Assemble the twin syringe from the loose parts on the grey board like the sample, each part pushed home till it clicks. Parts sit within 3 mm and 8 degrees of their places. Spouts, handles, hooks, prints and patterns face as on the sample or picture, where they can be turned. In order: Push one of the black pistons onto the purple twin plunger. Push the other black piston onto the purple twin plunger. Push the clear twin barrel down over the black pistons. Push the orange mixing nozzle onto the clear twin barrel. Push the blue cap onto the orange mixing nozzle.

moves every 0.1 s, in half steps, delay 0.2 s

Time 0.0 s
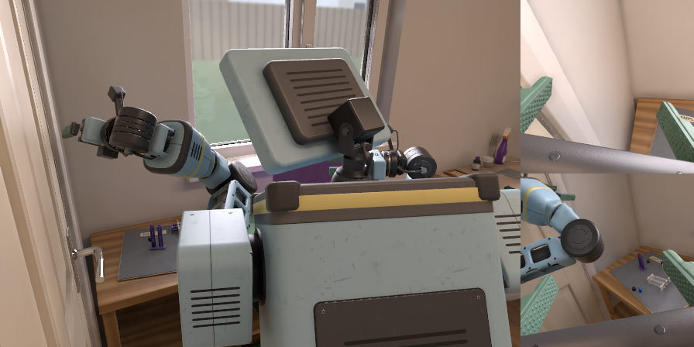C521 R543577467401508514514503599110e619647453 L403558450432529567572542555110e482588458

hold
B501498498
B505494493
B510489486
B516484478
B520478471
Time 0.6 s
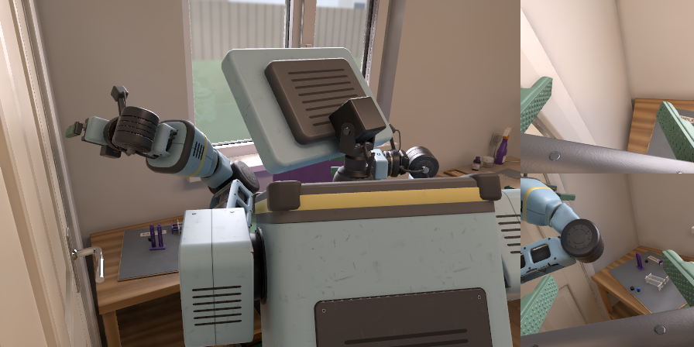C521 R545577468401508515515503599110e620647454 L406558453433529568573542554110e484588460

B524473466
B527469462
B529466458
B531464455
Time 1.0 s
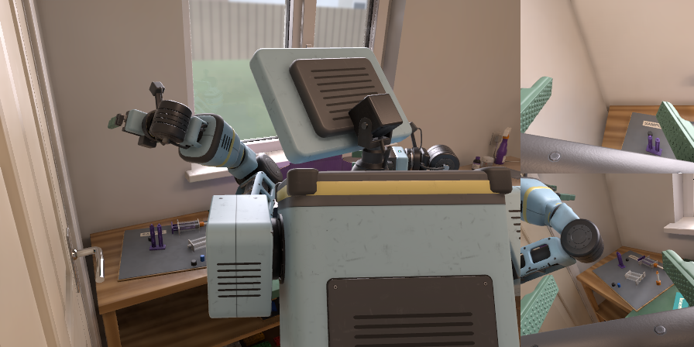C521 R563577479403508524524503597110e635647456 L423558476439529574577542547110e500588473

B532463453
B532463454
B532463454
B531465455
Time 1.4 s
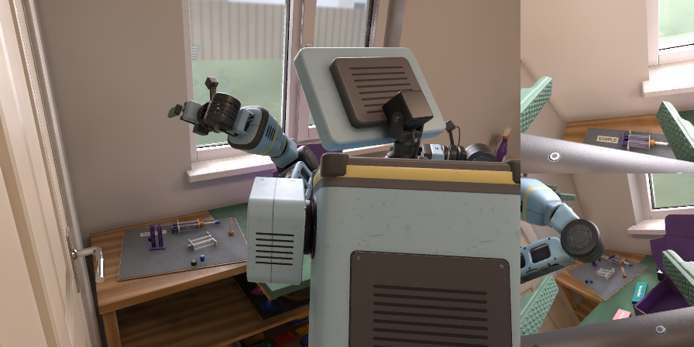C521 R593577490407508537537503593110e660647458 L454558507450529582583542536110e528588493

B528467458
B526470462
B522475468
B519480474
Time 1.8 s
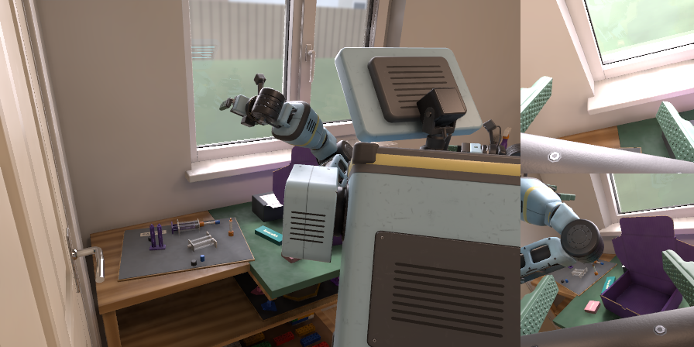C521 R623578498413508549549504587110e685647457 L487558533461529587587542525110e559588510

B514485480
B509490487
B504495494
hold
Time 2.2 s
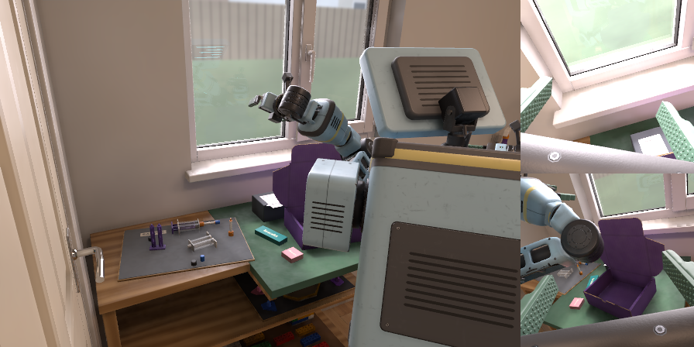C521 R639578500417508555556504583110e700647455 L506558545468529590589542518110e579588517

hold
hold
hold
hold
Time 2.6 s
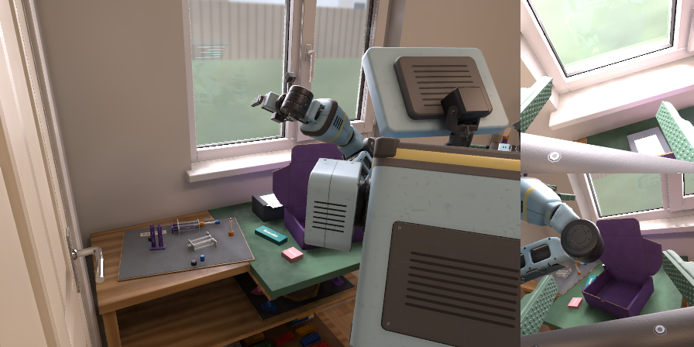C521 R640577500417508556556503583110e702647454 L507558545468529590589542518110e582588518

hold
hold
E506500
E527500
E558500
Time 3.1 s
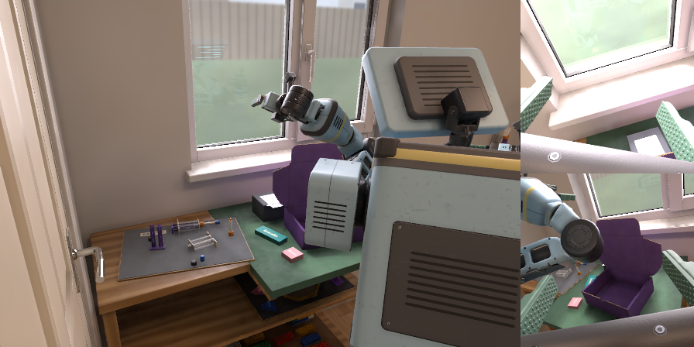C521 R640577500417508556556503583110e702647454 L507558545468529590589542518110e582588518

E589500
E605500
E601500
E577500
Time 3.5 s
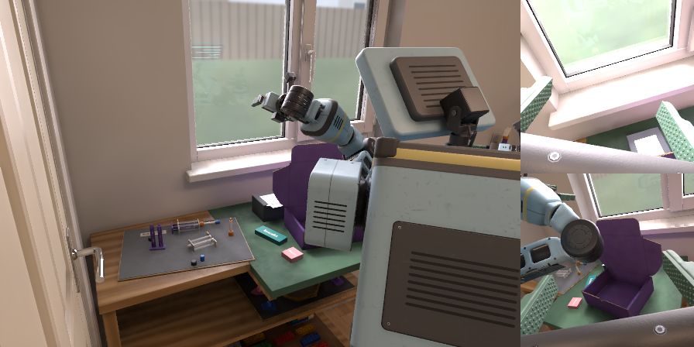C521 R640577500417508556556503583110e702647454 L508558545468529590589542518110e582588518

hold
hold
hold
hold
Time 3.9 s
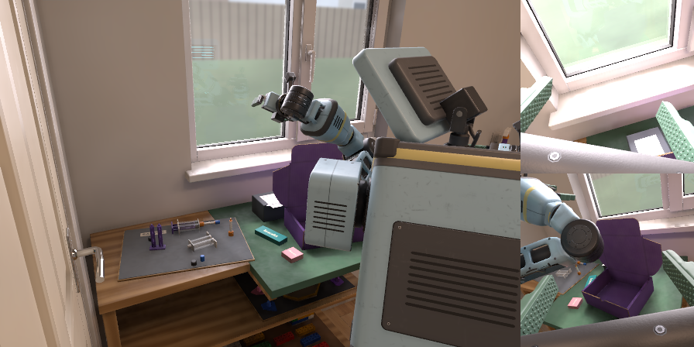C521 R640577500417508556556503583110e702647454 L507558545468529590589542518110e582588518

hold
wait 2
L496502499499498499500
L477512494497490491500
L442532484497476477500
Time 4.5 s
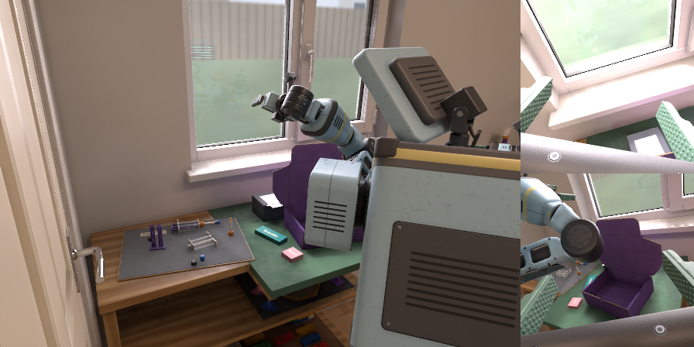C521 R640577500417508556556503583110e702647454 L507558545468529590589542518110e582588518

L404558468493458462500
L376582446492440449500e449490522
L360604419489424441500e440482522
L362624392488414436500e428484524
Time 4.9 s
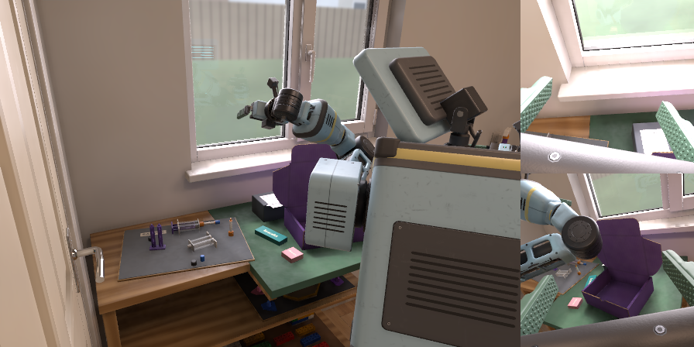C521 R640577500417508556556503583110e702647454 L492567540456541580590524538110e577587521

L376634369488408436500e419488524
L403634357486408443500e418488516
L433624355485414450500e425488512
L458610367482422459500e431492507
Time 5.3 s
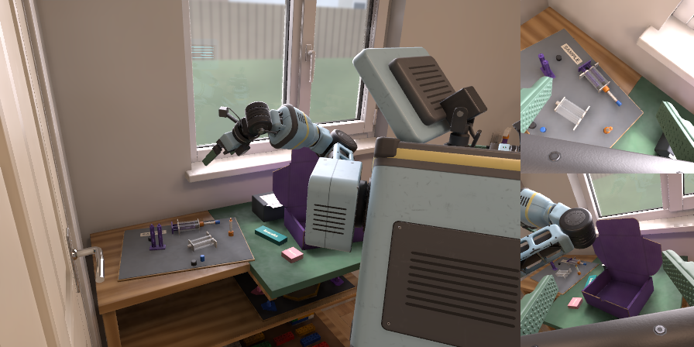C521 R640577500417508556556503583110e702647454 L464594516442571541553494585110e561584526

L478588390482436467500e443490502
L492562418486454477500e459494501
L499536450492472486500e472498500
L500516477e486500500
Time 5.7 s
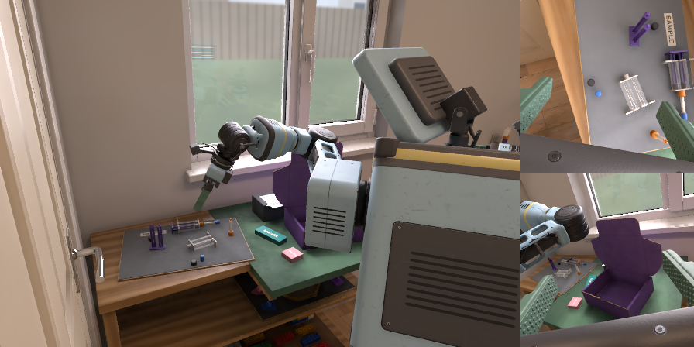C521 R640577500417508556556503583110e702647454 L455615490454589503501497600110e546581527

hold
hold
L497520503499500501460
L490544504499500501460
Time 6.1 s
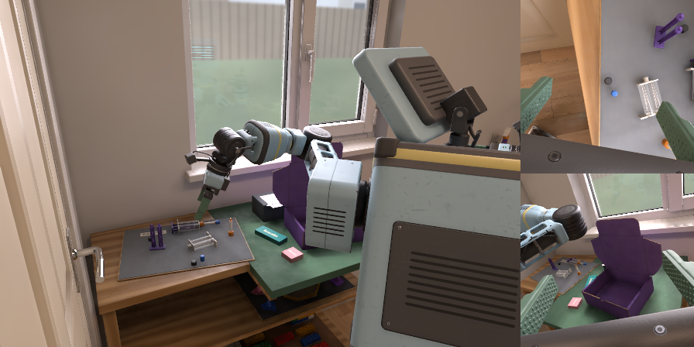C521 R640577500417508556556503583110e702647454 L455619486458591497492500600110e543581527

L483568508500500500460
L479586510500500500460
L477594511500500500460
L477596511500500500468
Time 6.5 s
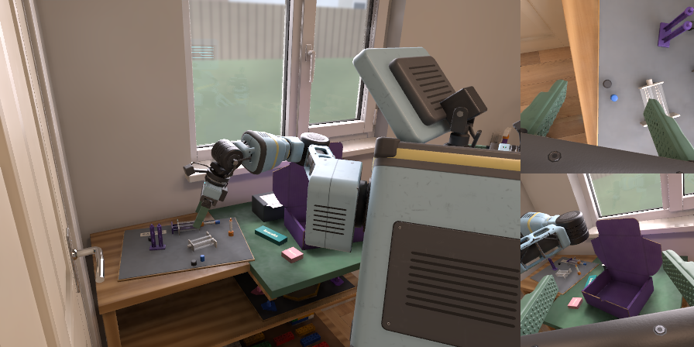C521 R640577500417508556556503583110e702647454 L453630487458591497492500600074e542586528

L479594510
L483588508
L487570507
L493548504501500501500
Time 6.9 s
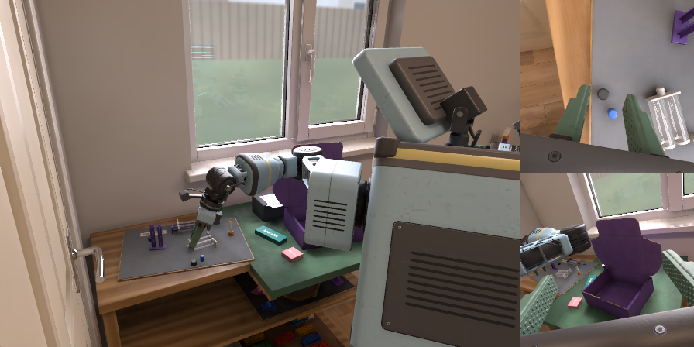C521 R640577500417508556556503583110e702647454 L448651489458591496492501600035e539597528

L497526500
L500508500
hold
hold
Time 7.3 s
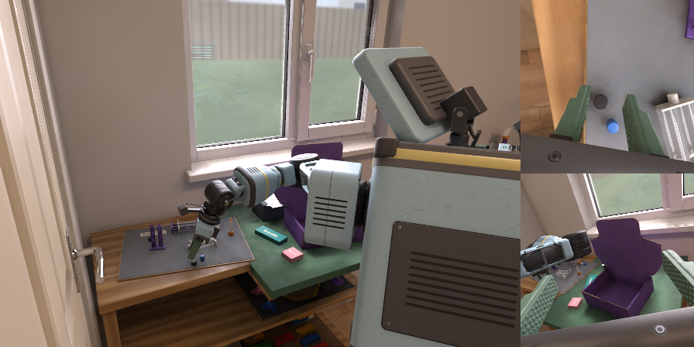C521 R640577500417508556556503583110e702647454 L446660490457590497492500600035e537603527

hold
L503518497
L504534496
L503536497
L501526499
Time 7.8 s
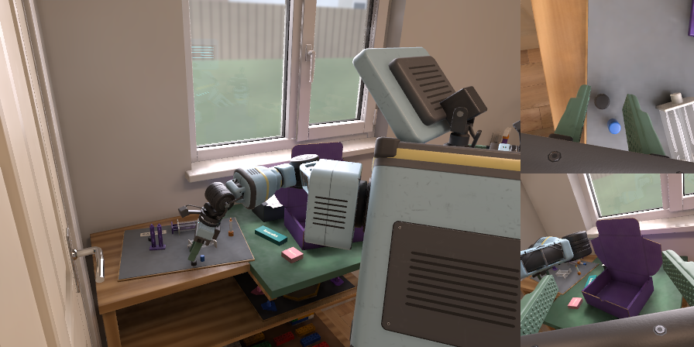C521 R640577500417508556556503583110e702647454 L447663490457590497492500600035e537603527

L501514499
L500506500
L500502500
hold
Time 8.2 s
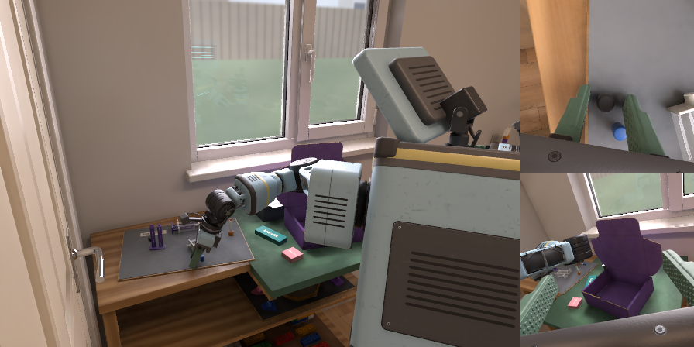C521 R640577500417508556556503583110e702647454 L447667489457590497492500600035e537606527

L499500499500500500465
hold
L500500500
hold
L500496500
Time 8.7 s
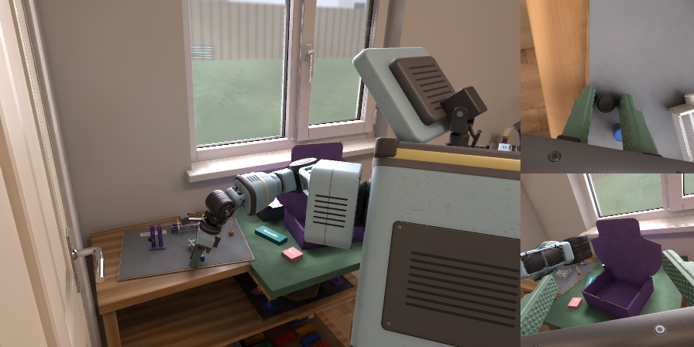C521 R640577500417508556556503583110e702647454 L447668489457590497492500600020e537607527

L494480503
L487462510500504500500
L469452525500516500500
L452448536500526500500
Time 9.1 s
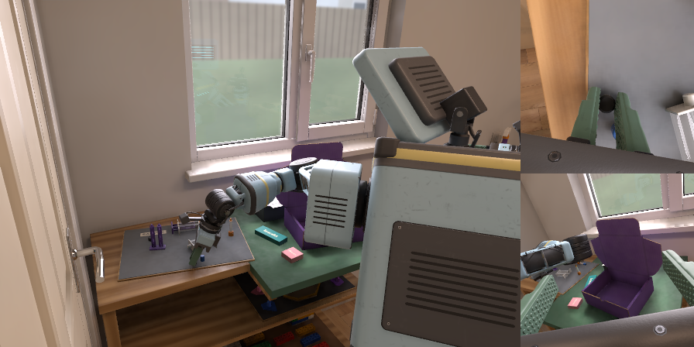C521 R640577500417508556556503583110e702647454 L446666489457590497492500600017e537606527

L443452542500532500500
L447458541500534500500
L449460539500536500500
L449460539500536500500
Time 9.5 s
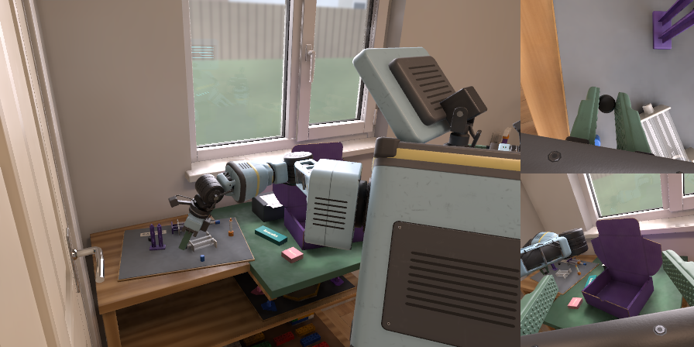C521 R640577500417508556556503583110e702647454 L438655496458591504509500600018e530601527

L446460542503534500500
L447462541503530500500
L455470534501524501500
L466480525500514500500
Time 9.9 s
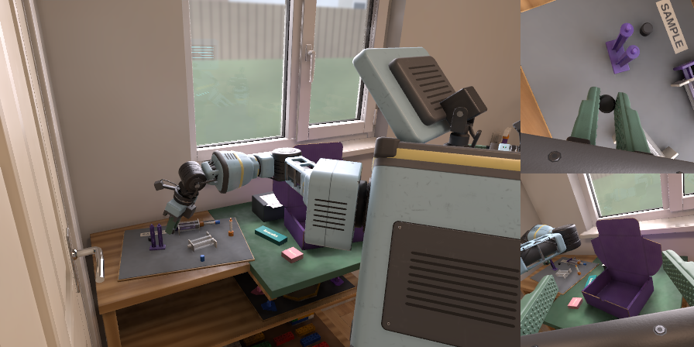C521 R640577500417508556556503583110e702647454 L426646505460591515535500594017e520596525

L482490515
hold
L500500500501500501500
hold
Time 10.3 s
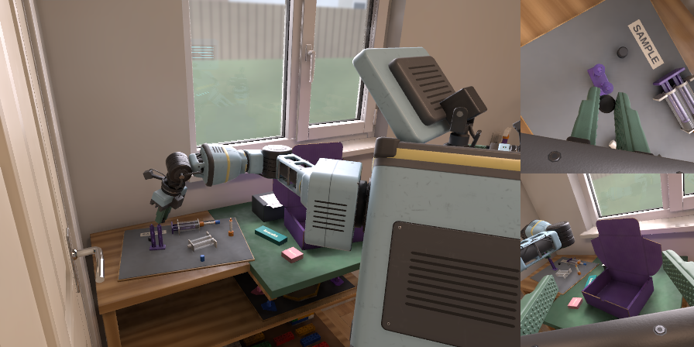C521 R640577500417508556556503583110e702647454 L419642511463591519546500589017e513594522

hold
L493502504
L487504507
L484506507
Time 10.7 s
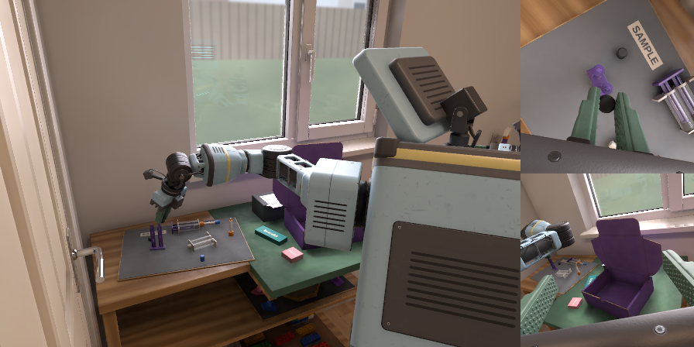C521 R640577500417508556556503583110e702647454 L419642511462590520546500589017e513594523

L487506507
L491506506
L496508501
L499508501
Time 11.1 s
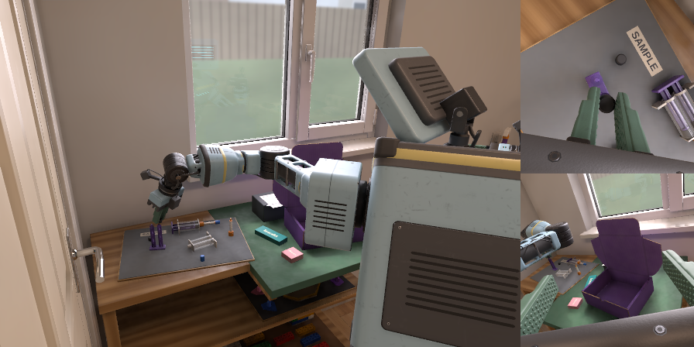C521 R640577500417508556556503583110e702647454 L416643513462590520546500589017e511595522

L500510500
L500510500
L500508500
hold
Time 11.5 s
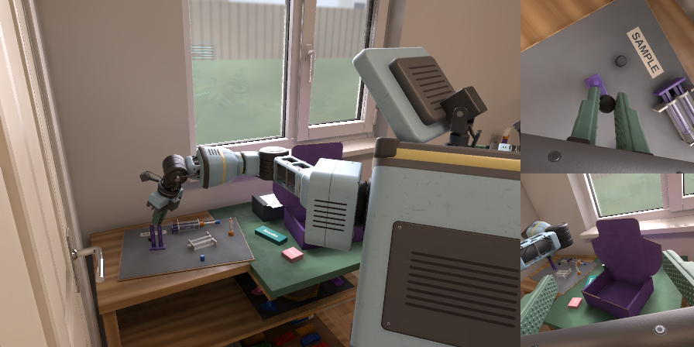C521 R640577500417508556556503583110e702647454 L415645513462590520546500589017e510595521

hold
hold
L500504500
L500508500
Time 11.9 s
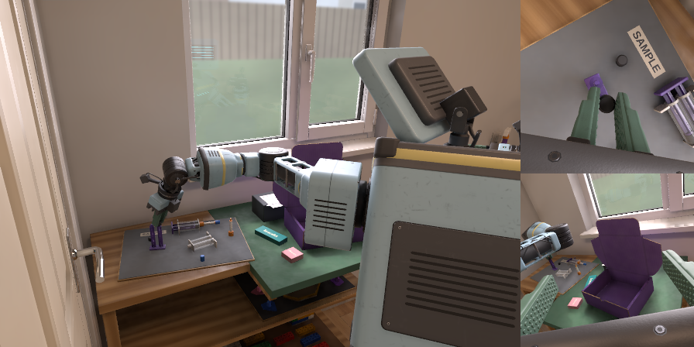C521 R640577500417508556556503583110e702647454 L415646513462590520546500589017e510596521

L500514500499500499500
L500520500497500497500
L500528500
L500532500499500496500
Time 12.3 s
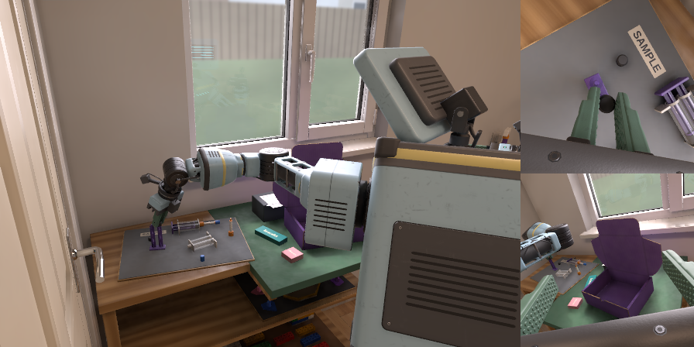C521 R641577500417508556556503583110e702647454 L415646513462590520546500589017e510596521

L500532500
hold
hold
L499522501
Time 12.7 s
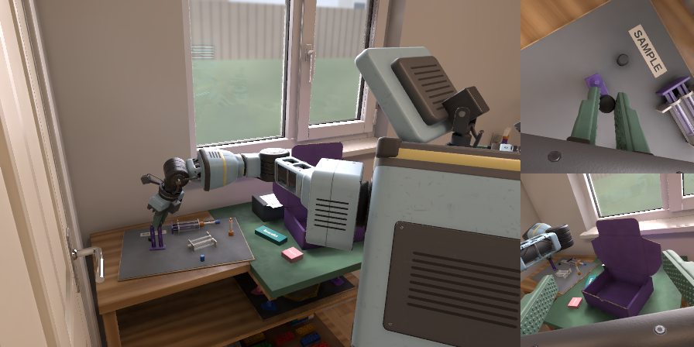C521 R641577500417507556556503583110e702647454 L416646513462590520546500589017e510597521

L499512501499500496500
L499504501500500497500
L499494501500500500500
L500488500
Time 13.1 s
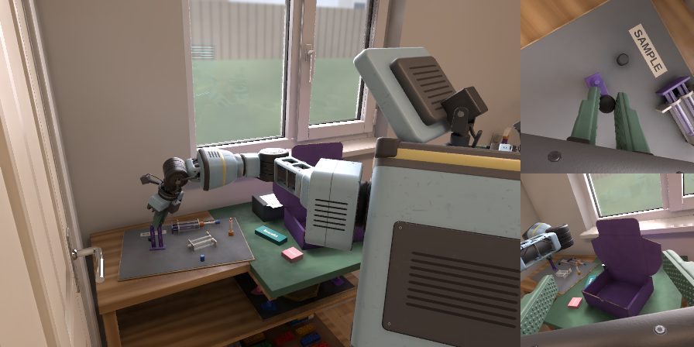C521 R640577500417508556556503583110e702647454 L415646513462591519546500589017e510597521

L500486500
hold
L500496500
hold
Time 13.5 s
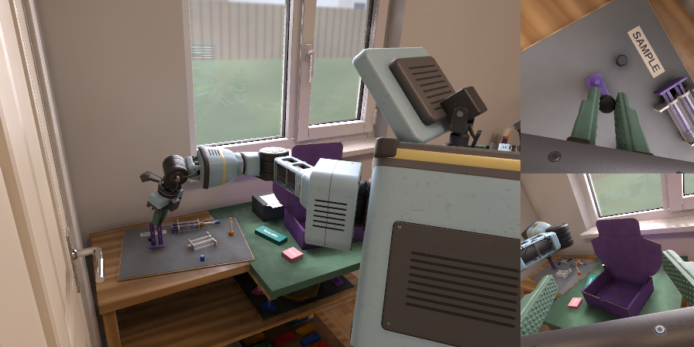C521 R640577500417508556556503583110e702647454 L415644513462591519546500589017e510596521

hold
L501500490500508500500
L502500479501516501500
L502500473501524501500
L503500475500530500500
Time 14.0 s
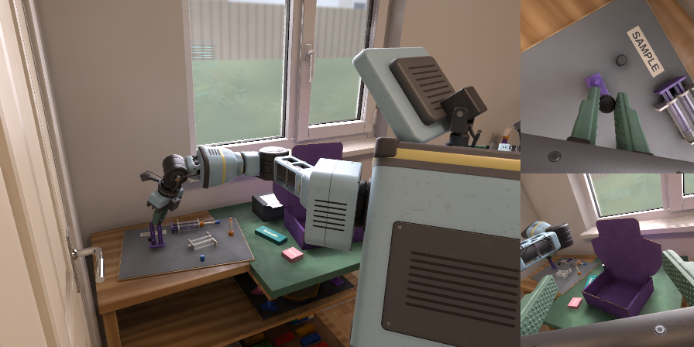C521 R640577500417508556556503583110e702647454 L416644512463591520548500588017e510595521

L504500476499534499500
L504500476501536499500
L504500476501536499500
L504500476500536500500
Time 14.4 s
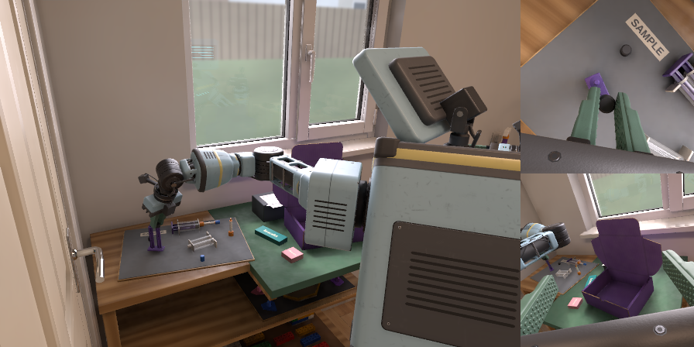C521 R640577500417508556556503583110e702647454 L416644507468590528566500575017e505595519

L503500477500536500500
L504500476500536500500
L506500475500534500500
L504500473500532500500
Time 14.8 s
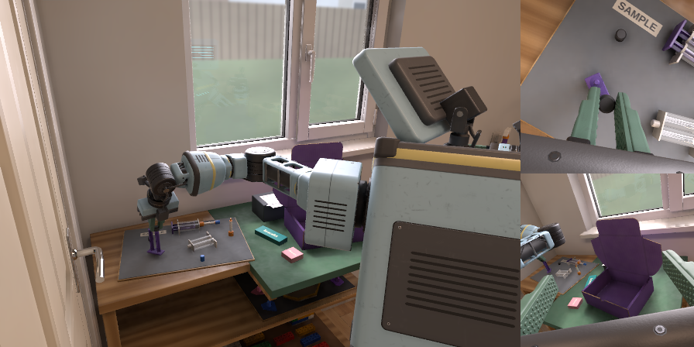C521 R640577500417508556556503583110e702647454 L417644501477590536584500555017e499594515

L503500475500526500500
L503500477500518500500
L501500487
hold
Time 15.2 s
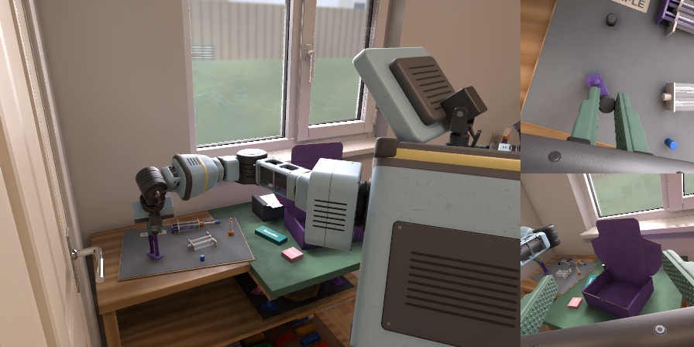C521 R640577500417508556556503583110e702647454 L418644496485590540594500534017e493595511

hold
L501508501
L500516500
L500512500
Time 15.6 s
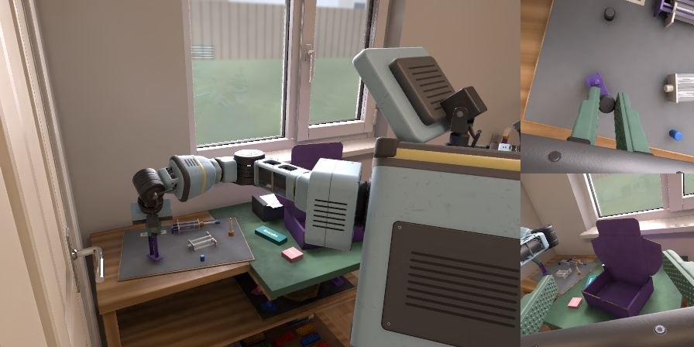C521 R640577500417508556556503583110e702647454 L418644494487590541595500530017e491595510

L500506500500500500510
L500504500500500500507
hold
hold
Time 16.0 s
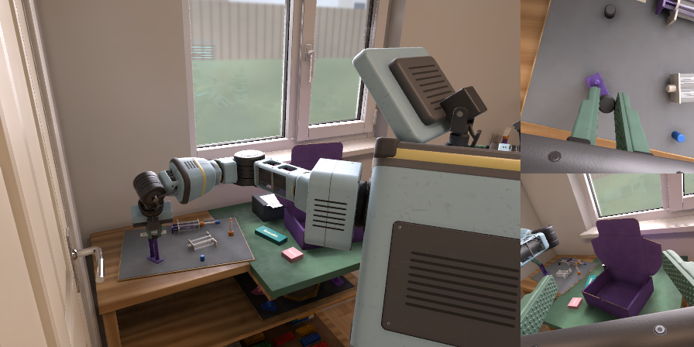C521 R640577500417508556556503583110e702647454 L418646494487590541595500530022e491595510

L499498501
L496486510
L491480523500498500511
L478494547500494500500
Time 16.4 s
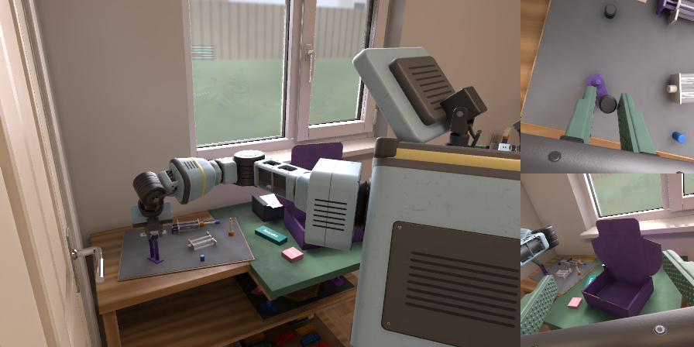C521 R640577500417508556556503583110e702647454 L418646494487590541595500531024e491595510

L466516570501488501500
L460530585504482501500
L458536586506480503500
L458540583503480503500
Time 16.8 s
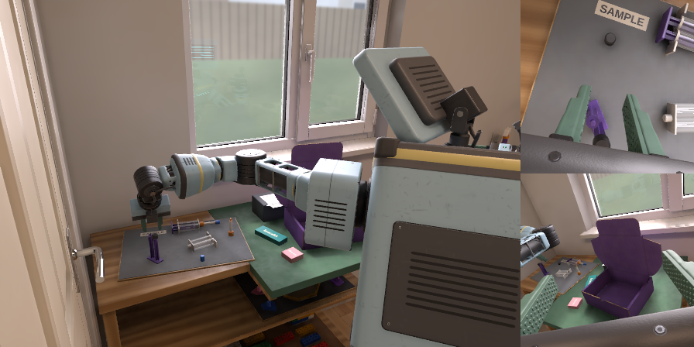C521 R640577500417508556556503583110e702647454 L413647506484590540593500536035e492595511

L463540573503482503500
L473538552503488503500
L484532530501494501500
L493520513
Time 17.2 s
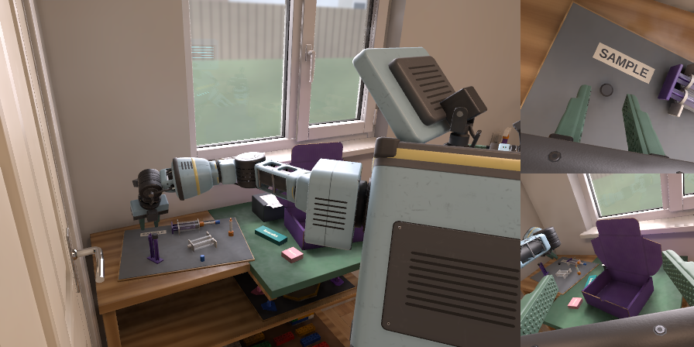C521 R640577500417508556556503583110e702647454 L405655523478589540587500548035e492597511

hold
hold
hold
L503520497
L507540496
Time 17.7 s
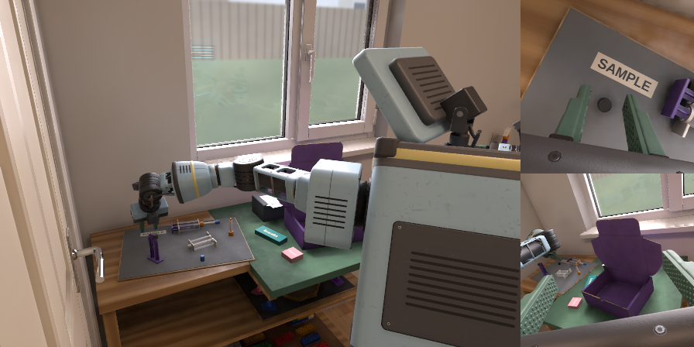C521 R640577500417508556556503583110e702647454 L403659526477589540587500550035e492600510

L506540497
L501530499
L500518500
L500508500
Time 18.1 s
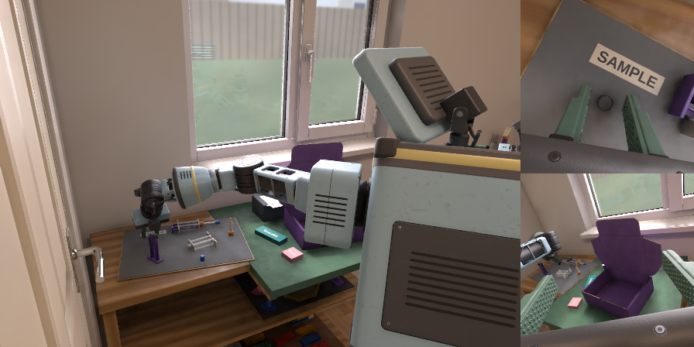C521 R640577500417508556556503583110e702647454 L404665525477589540587500550035e492602510

hold
hold
L500500500500500500465
hold
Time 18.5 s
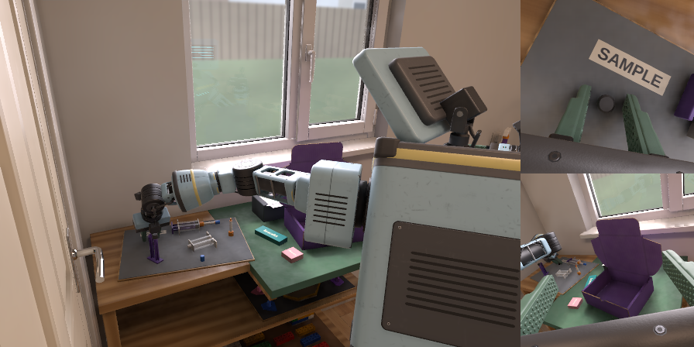C521 R640577500417508556556503583110e702647454 L404668525477589540587500550035e492603510

hold
hold
L500496500
L500478500
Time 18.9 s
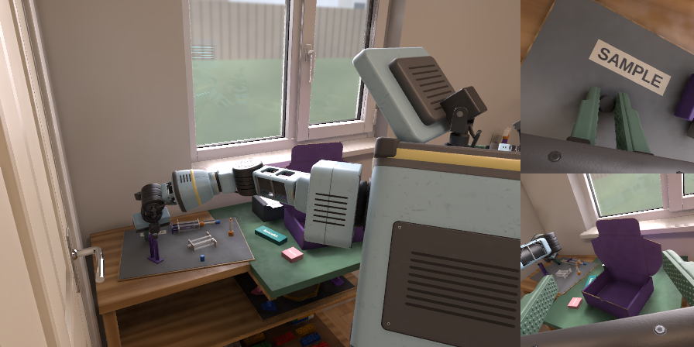C521 R640577500417508556556503583110e702647454 L404668525477589540587500550017e492603510

L500456500
L500430497500496500500
L504416490500490500500
L513414470500482500500
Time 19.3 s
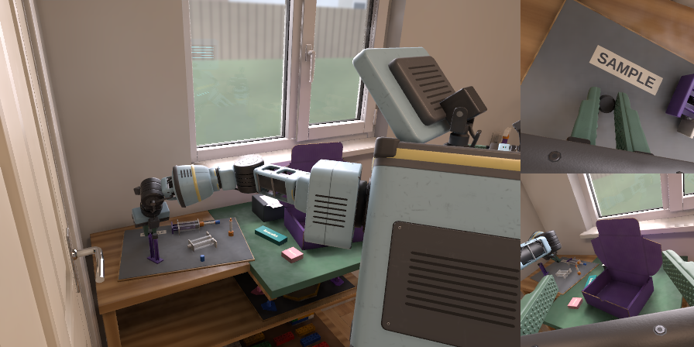C521 R640577500417508556556503583110e702647454 L404661525477589540587500550017e492601510

L520424449500474500500
L527450428500468500500
L534474415500466500500
L539490411499468499500
